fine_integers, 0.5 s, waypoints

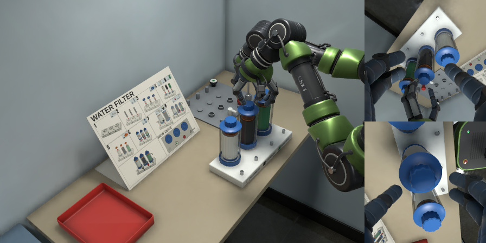R 672 -83 1058, -16 0 -99, -99 -2 16, 60, tips 0 -39 146, 12 38 147, -12 38 147. L 546 49 1161, 10 -19 -98, 73 68 -5, 49, tips 0 34 146, 12 -33 146, -12 -32 147. Base. Camera 8 790 1774, 61 -52 -60, -68 -73 -6
67166,-8326,105841,21588,-21216,-1715,5976,0,-3874,14561,1151,3802,14658,-1152,3823,14663,54627,4884,116095,11820,27206,-1971,4931,0,3373,14597,1152,-3299,14649,-1151,-3237,14658,0,0,0

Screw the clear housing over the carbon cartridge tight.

67091,-8329,102668,21591,-21225,-1710,4285,0,-2962,14565,1151,2907,14663,-1151,2927,14668,54626,4849,116022,11821,27208,-1971,4981,0,3402,14600,1151,-3317,14689,-1152,-3275,14664,0,-3,0
